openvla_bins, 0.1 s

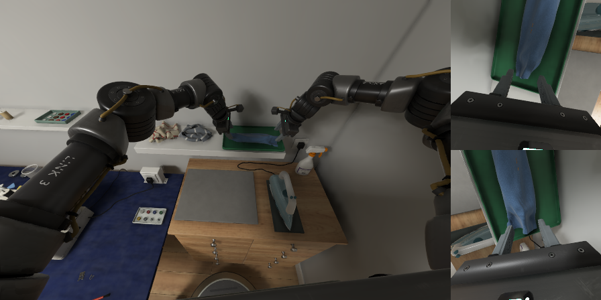R 251 -77 720, -19 39 90, 5 -91 41, 50. L 25 -89 729, 34 40 85, -5 91 -41, 50. Base. Head -5 45. Camera 1645, 0 -71 -71

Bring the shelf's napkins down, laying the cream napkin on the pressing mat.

129 126 123 131 128 128 117 127 125 123 131 127 129 116 128 128 128 128 128
